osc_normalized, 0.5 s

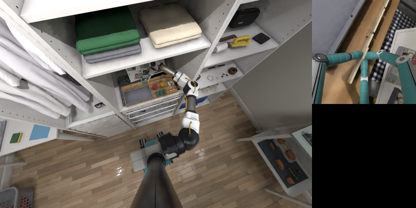R 694 -102 104, 1 59 -81, 100 -2 0, 1, tips 0 -8 199, 4 4 199, -5 4 199. Base. Camera 42 -27 1026, 37 -12 -92, -33 -95 0

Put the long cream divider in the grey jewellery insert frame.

[-0.001, 0.003, 0.103, 0.000, 0.000, 0.000, 0.66, 0.000, 0.033, -0.016, -0.062, -0.032, -0.035, 0.050, -0.027, -0.030, 0.000, 0.000, 0.000]
